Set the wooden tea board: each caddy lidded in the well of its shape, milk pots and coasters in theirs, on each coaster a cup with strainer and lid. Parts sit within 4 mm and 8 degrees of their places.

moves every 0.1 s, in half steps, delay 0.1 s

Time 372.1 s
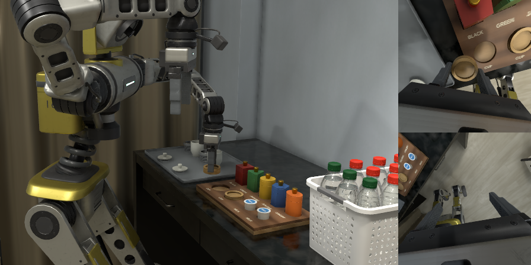C513 R491550499500600500485500401110e431502459 L517629628500600501486501401058e489549690

L524524456
L514524475
L506516489
hold
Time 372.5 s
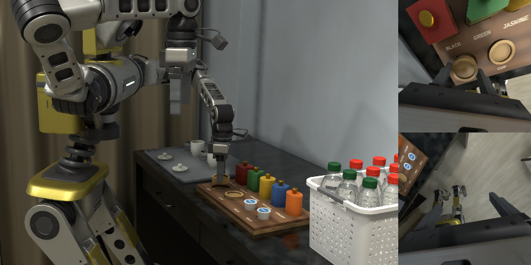C513 R491550499500600500485500401110e431502459 L520633621500600500486500401058e496552684

hold
hold
hold
L500506500
L499512502
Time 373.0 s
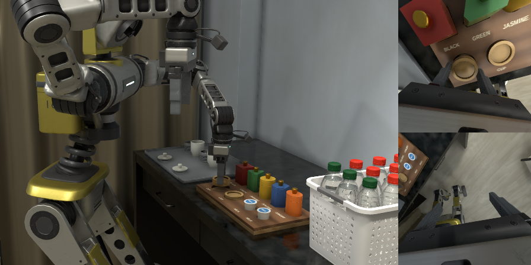C513 R491550499500600500485500401110e431502459 L520633621500600500486500401058e496552684

L499514502
L500514500
L500514500
L500514500
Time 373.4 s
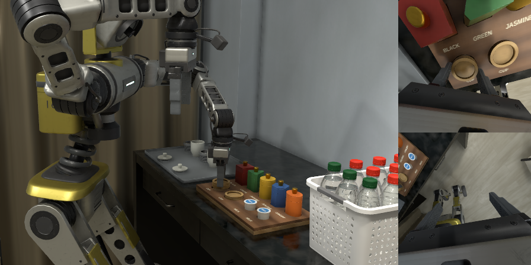C513 R491550499500600500485500401110e431502459 L520636621500600500486500401058e496553683

L500512500
L500508500
L500504500
hold
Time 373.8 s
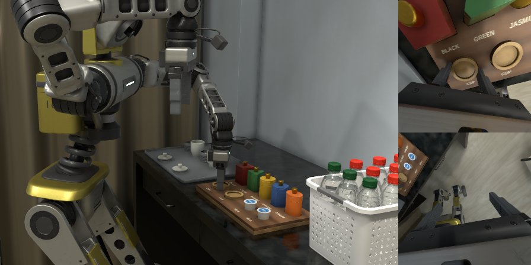C513 R491550499500600500485500401110e431502459 L520639621500600500486500401058e496554683

hold
L500500500500500500511
hold
hold
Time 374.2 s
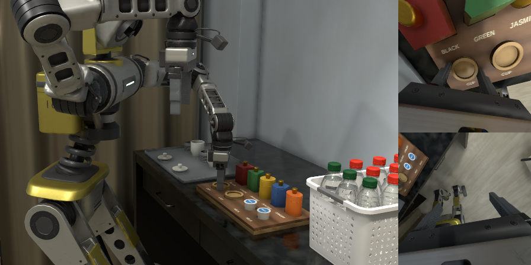C513 R491550499500600500485500401110e431502459 L520639621500600500486500401069e496554683

hold
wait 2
L500482503
L500464507
L499458527
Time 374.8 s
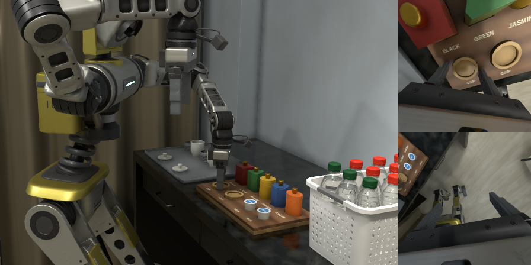C513 R491550499500600500485500401110e431502459 L520635622500600500486500401069e495553684

L498460552
L497466573
L496472588
L496478593
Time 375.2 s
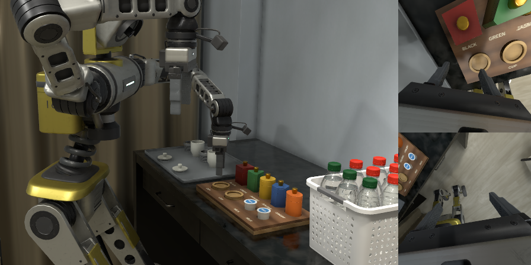C513 R491550499500600500485500401110e431502459 L520627637500600500486500401069e482549694

L497482596
L497486596
L498486594
L496486593
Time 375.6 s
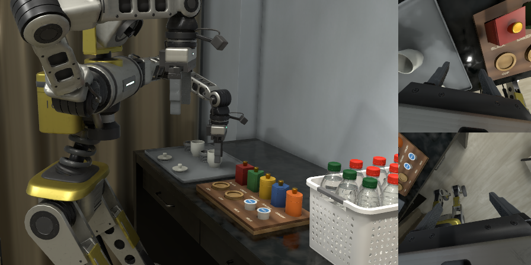C513 R491550499500600500485500401110e431502459 L519624657500600500486500401069e465548701

L495486595
L497486596
L498488594
L495490585
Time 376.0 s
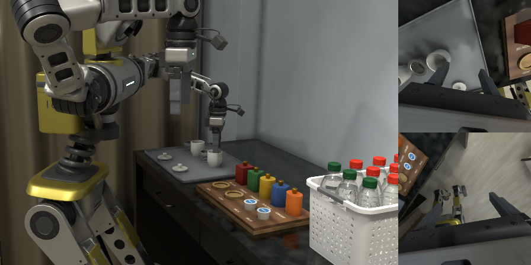C513 R491550499500600500485500401110e431502459 L518621678500600500486500401069e452548703

Re498500499 L497496573e473508502
L498504554
L500508536
L498508519
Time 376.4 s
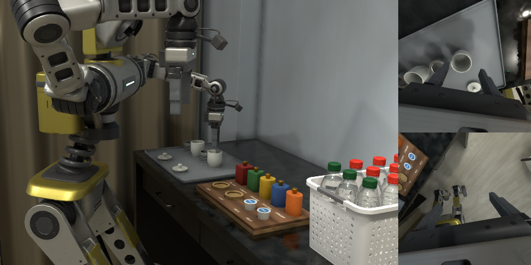C513 R491550499500600500485500401110e431502459 L517621690500600500486500401069e448549703

hold
hold
hold
hold
L500514500
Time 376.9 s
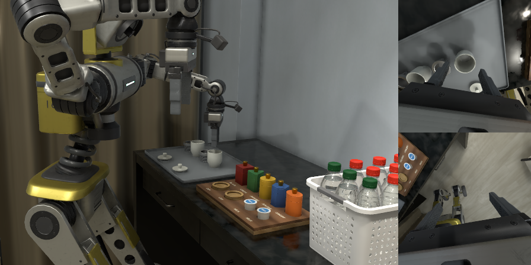C513 R491550499500600500485500401110e431502459 L517621691500600500486500401069e448549703

L500532500
L500544500
L500546500
L500538500
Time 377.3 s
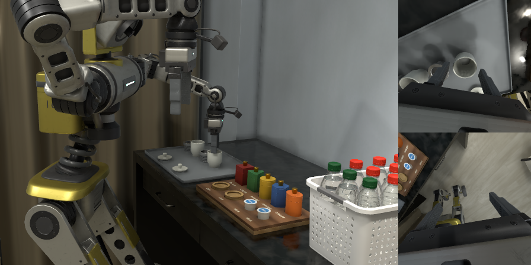C513 R491550499500600500485500401110e431502459 L517630691500600500486500401069e451549703

L500526500
L500516500
L500508500
hold
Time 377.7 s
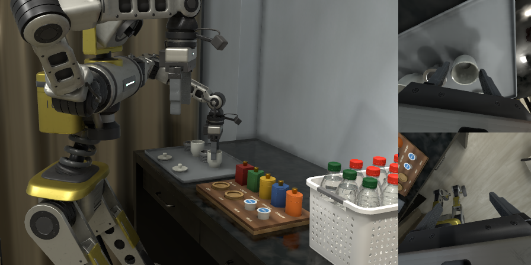C513 R491550499500600500485500401110e431502459 L517634691500600500486500401069e453549703

hold
hold
L500500500500500500484
hold
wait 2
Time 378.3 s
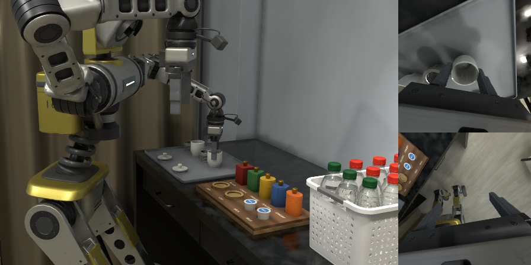C513 R491550499500600500485500401110e431502459 L517634691500600500486500401057e453549703

hold
L500500500500500500495
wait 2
L500486500
L500468497
L501446488
L504434475
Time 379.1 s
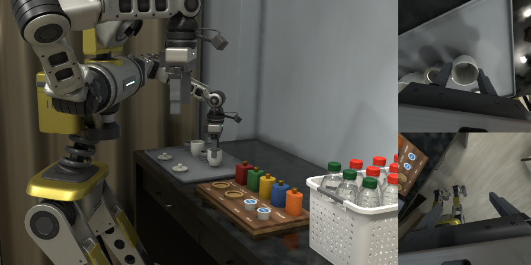C513 R491550499500600500485500401110e431502459 L517629691500600500486500401057e450548703

L506434449
L511442423
L515458405
L514472400
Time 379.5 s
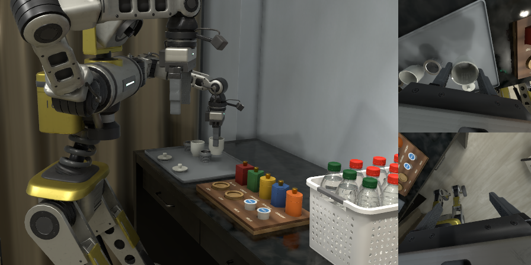C513 R490550499500600500485500401110e431502459 L519616678501600500486501401057e454548703

L514478397
L513482394
Re498500499 L513484394e578488477
L515484395
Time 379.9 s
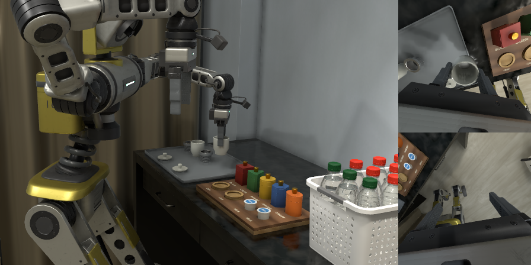C513 R491550499500600500485500401110e431502459 L522611652500600500486500401057e469547700

L517480397
L513482394
L515482395
L515484395
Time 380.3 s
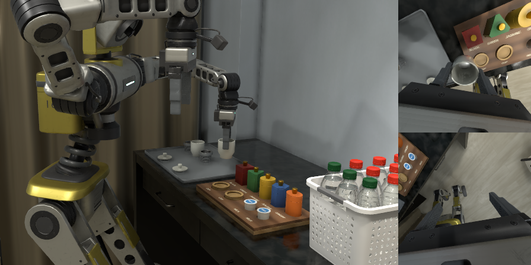C513 R491550499500600500485500401110e431502459 L526608633500600501486501401057e488544690

L515490395e579482430
L515498395
L513520404
L509544419
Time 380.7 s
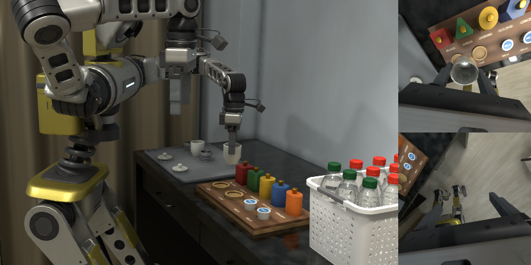C513 R491550499500600500485500401110e431502460 L529607610500600501486501401057e504542674

L507564452
L503570482
L501558498
L500540500
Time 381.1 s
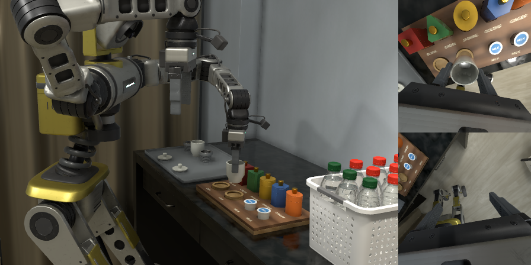C513 R491550499500600500485500401110e431502460 L530621601500600500486500401057e509548667

L500520500
hold
hold
hold
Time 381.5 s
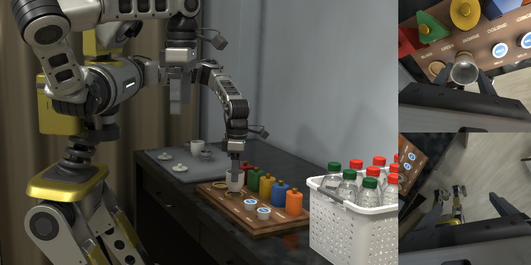C513 R491550499500600500485500401110e431502460 L530624601500600500486500401057e509549667

hold
L502504501
L500510500
L499514502
L499512502
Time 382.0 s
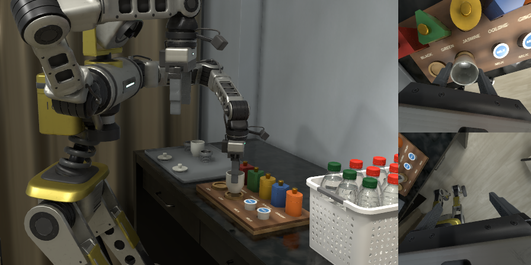C513 R491550499500600500485500401110e431503460 L530626601500600500486500401057e509550667

L499512502
L500512500
L500510500
L500506500
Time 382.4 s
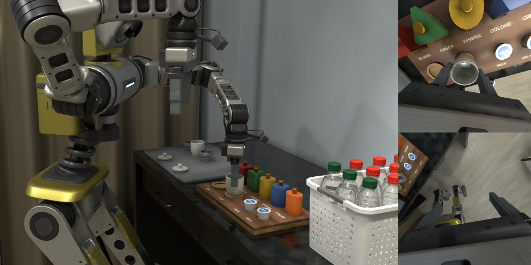C513 R491550499500600500485500401110e431502460 L530628601500600500486500401057e509551667

hold
hold
L501500498
hold
hold
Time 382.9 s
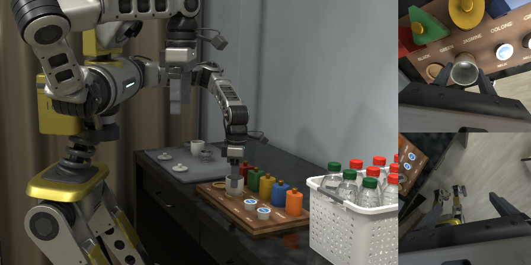C513 R491550499500600500485500401110e431502460 L530629601500600500486500401057e509552667

hold
L500500500500500500511
hold
hold
hold
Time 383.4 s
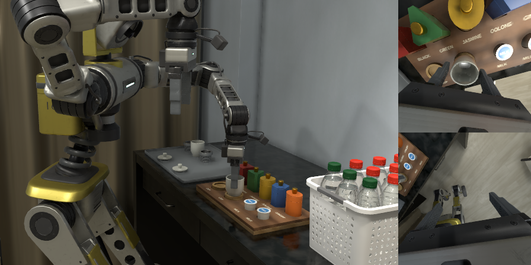C513 R491550499500600500485500401110e431502460 L530629601500600500486500401068e509552667

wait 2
L500480500
L499458502
L496442515
L491438531
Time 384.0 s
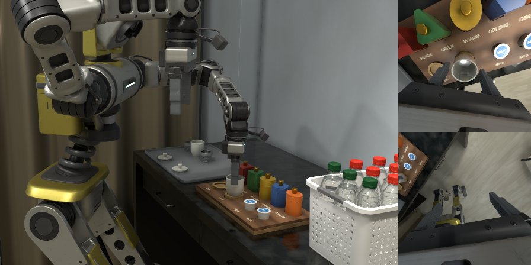C513 R491550499500600500485500401110e431502460 L530623601500600500486500401068e508548669

L486448560
L481468587
L477486598
L476498600
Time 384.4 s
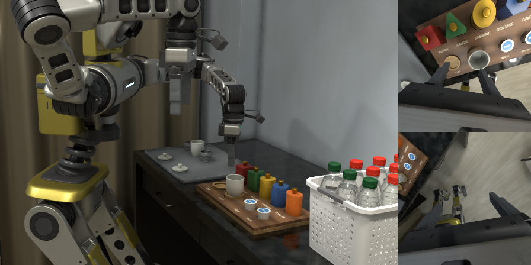C513 R491550499500600500485500401110e431503460 L526613619500600500486500401068e496546684

L477504601
L476506603
L476506603
L476506603
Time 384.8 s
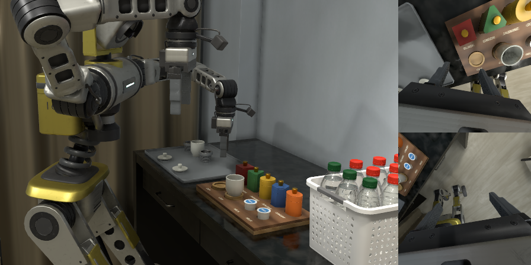C513 R491550499500600500485500401110e431503460 L521614638500600500486500401068e476547697

L476506603
L476506603
L477504601
L477504601e417508509
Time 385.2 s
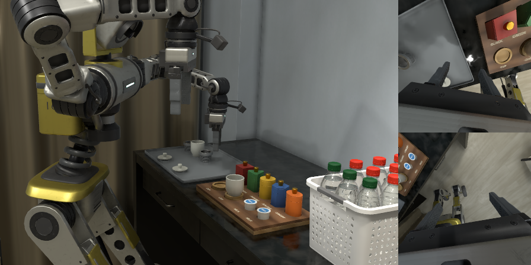C513 R491550499500600500485500401110e431503460 L516615661500600500486500401068e456549703

L477506601e425512505
L477506601e433512501
L476506603
L476506603
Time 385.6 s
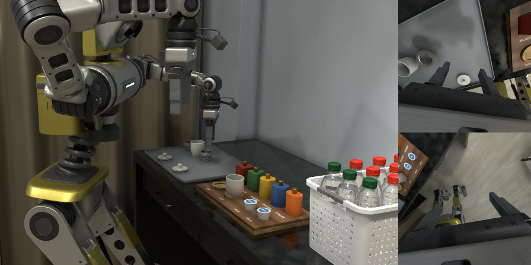C513 R491550499500600500485500401110e431502460 L511616683500600500486500401068e441551703

L477504601
L477504601e468508496
L477506601
L477508601
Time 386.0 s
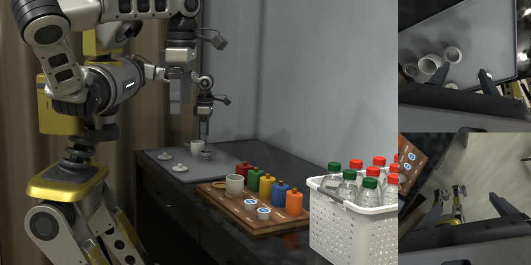C513 R491550499500600500485500401110e431502460 L505617705500600500486500401068e434552702

L478510591
L481510577
L487514556
L493516538e507508500
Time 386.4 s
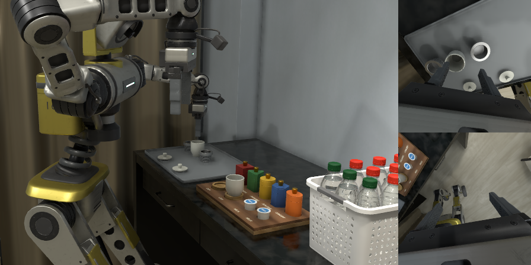C513 R491550499500600500485500401110e431502460 L501619724500600500486500401068e433551702

L497512518
hold
L500500500
hold
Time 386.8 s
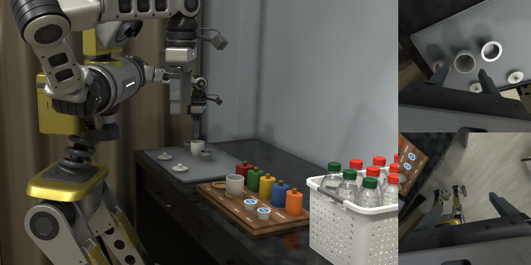C513 R491550499500600500485500401110e431502460 L500621727500600500486500401068e434552702

hold
L500514500
L500530500
L500544500
L500546500
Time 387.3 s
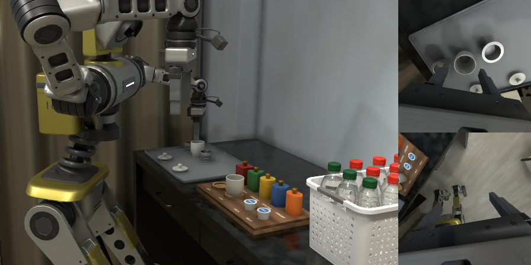C513 R491550499500600500485500401110e431502460 L500626727500600500486500401068e435552703

L500538500
L500526500
L500514500
L500508500
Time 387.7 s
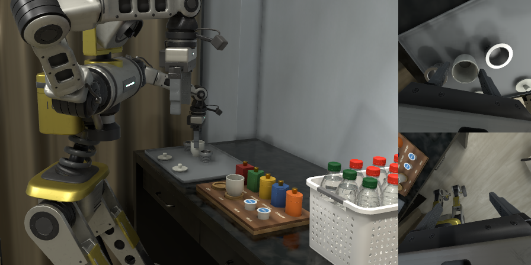C513 R491550499500600500485500401110e431502460 L500633727500600500486500401068e437552703

hold
hold
hold
L500500500500500500485
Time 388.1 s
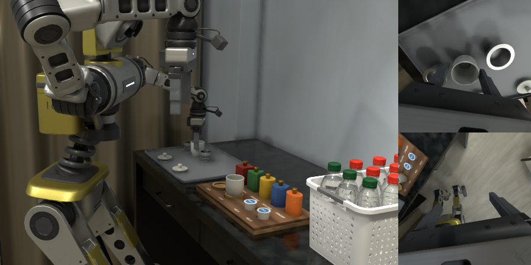C513 R491550499500600500485500401110e431502460 L500634727500600500486500401066e438552703

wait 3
L500500500500500500495
hold
hold
L500484500
L500466500
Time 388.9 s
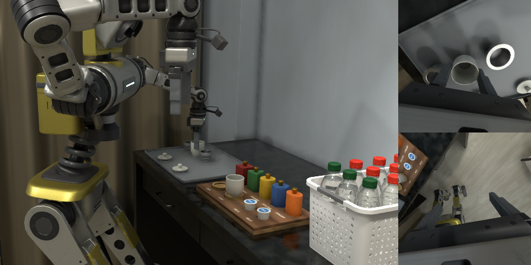C513 R491550499500600500485500401110e431502460 L500634727500600500486500401057e437552703

L501444496e481502498
L504430485e480504497
L509430456e480502497
L514444423e488496499
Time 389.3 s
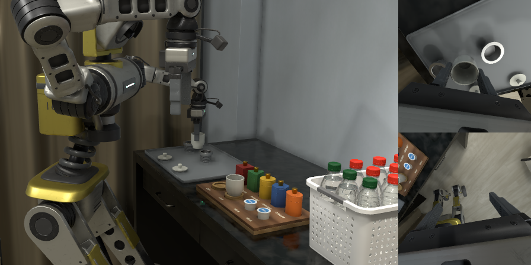C513 R491550499500600500485500401110e431502460 L501621725501600500486500401057e433552702

L517468402e500498500
L519488393e512500501
L521502390e520498503
L521508390e528500504
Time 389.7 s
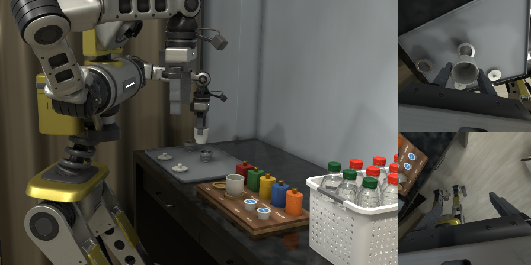C513 R491550499500600500485500401110e431503460 L505615703500600501486501401057e434552703

L520508389
L521508390
L519508391
L520508392
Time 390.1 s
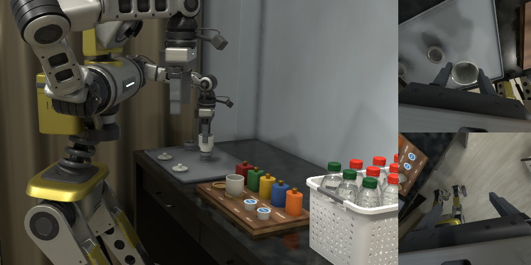C513 R491550499500600500485500401110e431502460 L510617677500600501486501401057e444550703

L520508392
L520506392
L521506390
L520508389
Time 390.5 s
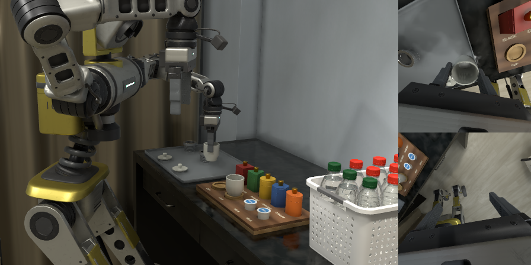C513 R491550499500600500485500401110e431502460 L514618656500600501486501401057e463549701

L519508391
Re500502500 L519508393e602492453
L519510406e593492451
L516512424e573496451
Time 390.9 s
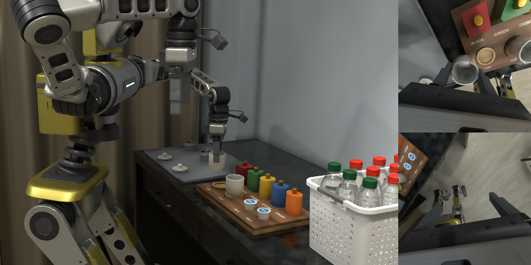C513 R491550499500600500485500401110e431503460 L519621630500600501486501401057e486547692

L510516445
L505516464
L503510482
hold
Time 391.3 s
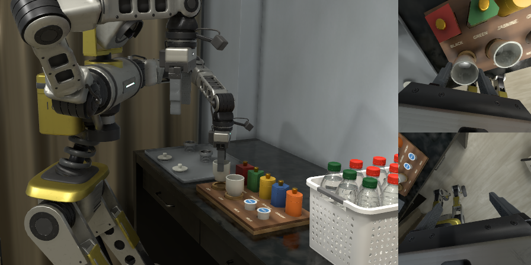C513 R491550499500600500485500401110e431503460 L520624622500600500486500401057e494548685

hold
hold
hold
L500504500
L500510500
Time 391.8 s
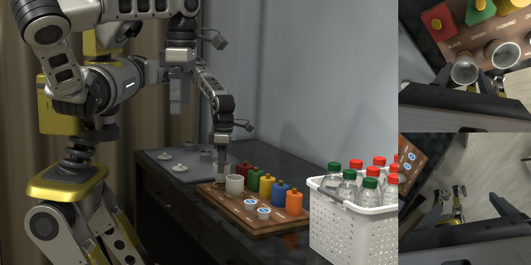C513 R491550499500600500485500401110e431503460 L521624622500600500486500401057e494548685

L498512499
L498510499
L500512500
L500512500
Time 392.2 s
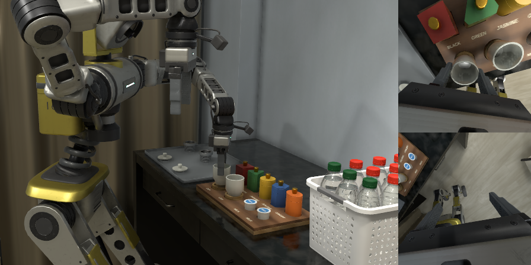C513 R491550499500600500485500401110e431503460 L520626621500600500486500401057e495550685

L500510500
L500506500
hold
hold
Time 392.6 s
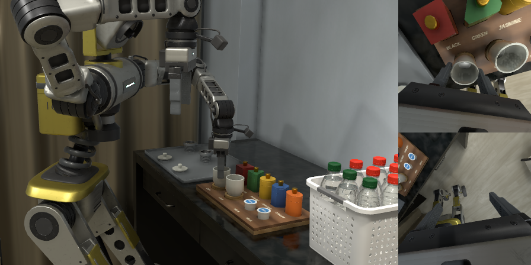C513 R491550499500600500485500401110e431503460 L520628621500600500486500401057e495550685

hold
L500500500500500500511
hold
hold
hold
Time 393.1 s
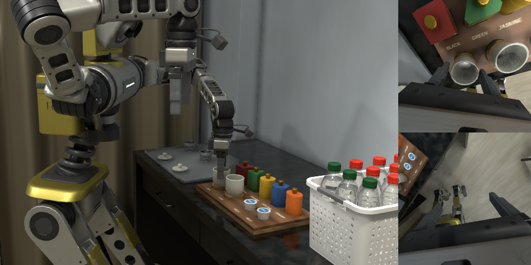C513 R491550499500600500485500401110e431503460 L520628621500600500486500401068e495550685

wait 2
L500478500
L500456503
L499442517
L493440538
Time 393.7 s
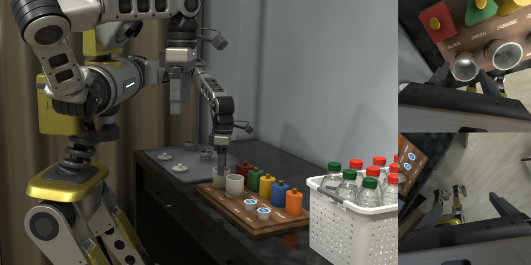C513 R491550499500600500485500401110e431503460 L520622622500600500486500401068e492548687

L490456568
L488478594
L485498607
L486508610
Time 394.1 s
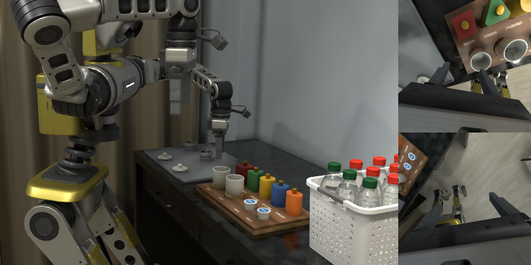C513 R491550499500600500485500401110e431503460 L518614638500600500486500401068e474547698

L486514610
L487514609
L487516609
L487516609
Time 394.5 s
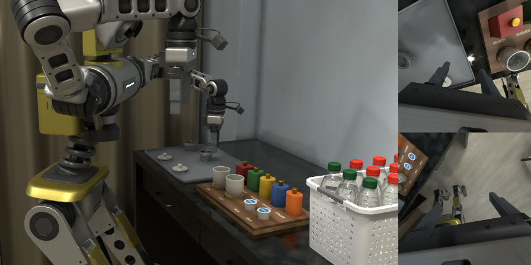C513 R491550499500600500485500401110e431503460 L515617662500600500486500401068e454549703

L485514607e436510504
L485514607e444512500
L487516609e457506500
L488516607e468502498
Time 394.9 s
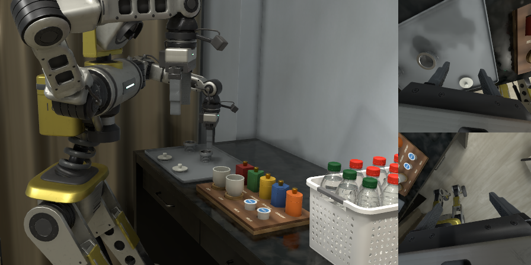C513 R491550499500600500485500401110e431503460 L512620686500600500486500401068e442551703

L487518596e478504499
L489518580e486502499
L492520559e500500500
L495520539e500500500
